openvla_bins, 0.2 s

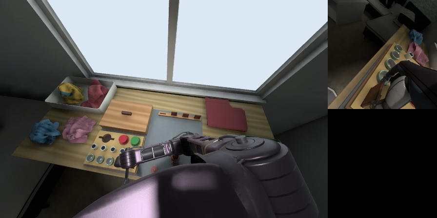R -206 312 597, 17 59 79, -97 -3 23, 25, tips 12 13 105, 12 65 105, 5 38 53, -9 36 47, -19 36 42. Base. Head -21 57. Camera 1511, 0 -54 -84

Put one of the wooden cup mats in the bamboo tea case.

131 130 129 130 119 134 32 128 128 128 128 128 128 128 128 128 128 128 128 128 128 128 128 128 128 128 128
